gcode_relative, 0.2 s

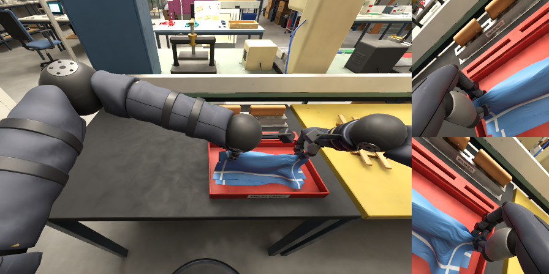R 452 -309 95, -1 0 -100, 100 1 -1, 0, tips 15 42 122, 24 54 125, 6 59 123, -10 43 56, -22 42 51. L 451 -83 97, 0 0 -100, -100 0 0, 0, tips 16 -34 123, 24 -47 125, 5 -49 123, -10 -43 56, -22 -42 51. Base. Head 0 45. Camera 131 0 496, 71 0 -71, 0 -100 0

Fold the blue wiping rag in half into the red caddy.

T1 G91 G1 X16.2 Y0.3 Z-16.1
T2 G91 G1 X15.8 Y0.0 Z-17.2
